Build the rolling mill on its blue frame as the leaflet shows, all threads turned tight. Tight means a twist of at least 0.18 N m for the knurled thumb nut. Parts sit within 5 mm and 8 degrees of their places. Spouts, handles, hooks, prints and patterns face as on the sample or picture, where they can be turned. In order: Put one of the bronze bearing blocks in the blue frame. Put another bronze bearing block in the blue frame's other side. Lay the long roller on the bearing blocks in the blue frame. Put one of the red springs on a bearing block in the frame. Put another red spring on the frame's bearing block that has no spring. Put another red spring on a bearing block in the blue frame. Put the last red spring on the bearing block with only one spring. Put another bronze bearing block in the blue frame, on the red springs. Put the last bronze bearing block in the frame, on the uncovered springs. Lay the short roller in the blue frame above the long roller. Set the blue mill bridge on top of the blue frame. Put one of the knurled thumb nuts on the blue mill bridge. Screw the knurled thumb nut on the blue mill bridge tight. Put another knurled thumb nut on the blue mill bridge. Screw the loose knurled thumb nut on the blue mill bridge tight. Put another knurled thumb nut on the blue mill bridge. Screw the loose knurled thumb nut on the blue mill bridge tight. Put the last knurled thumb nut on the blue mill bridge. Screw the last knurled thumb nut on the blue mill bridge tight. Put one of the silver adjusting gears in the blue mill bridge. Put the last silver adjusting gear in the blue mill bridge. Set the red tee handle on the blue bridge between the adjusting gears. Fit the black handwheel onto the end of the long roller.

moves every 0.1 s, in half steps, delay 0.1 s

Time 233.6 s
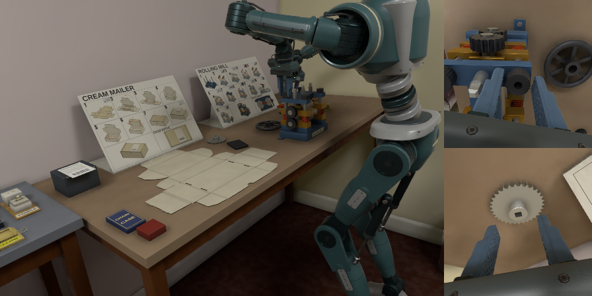C520 R583599720489591541404500474046e648517664 L555573590500600502433499574034e514497529

L500500500500378498500e507482503
L502500500500380498500
L500500500500380498500
L500500500500380498500
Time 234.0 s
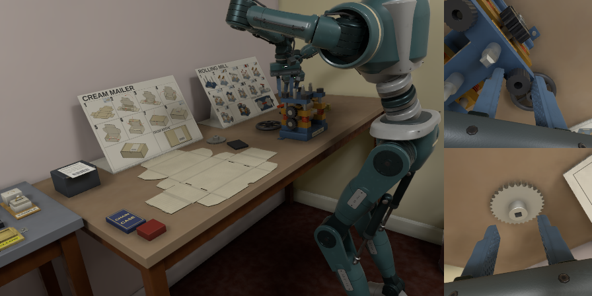C520 R583599720489591541404500474046e648517664 L555573590500600502400500495034e516494530

L500500500500378500500e508480503
L500500500498378500500
L500498500500378498500
L500498500500378498500
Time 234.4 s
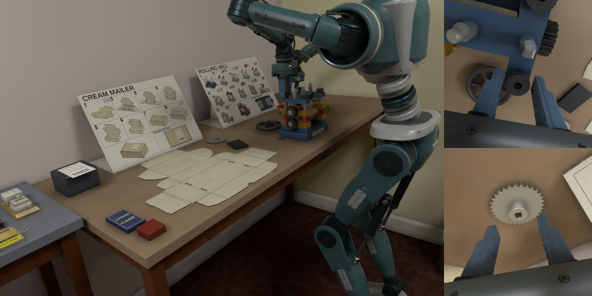C520 R583599720489591541404500474046e648518664 L555573590500600502441501419034e517491530

L500500498500380500500e511476504
L500500500500396500466
L500500500500478500500
L500500500500568500500
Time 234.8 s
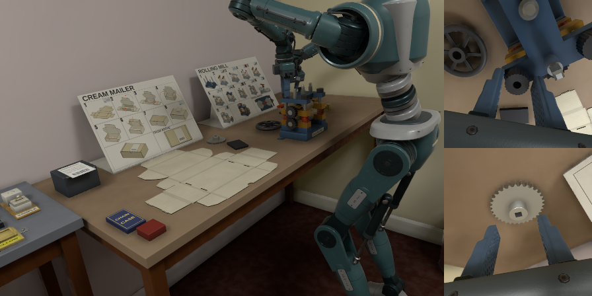C520 R583599720489591541404500474046e648517664 L555573590499600502508502400026e519487531

L500500498500614500500
L500502500500622502500e492518497
L500502500500622502500
L500502500500624502500
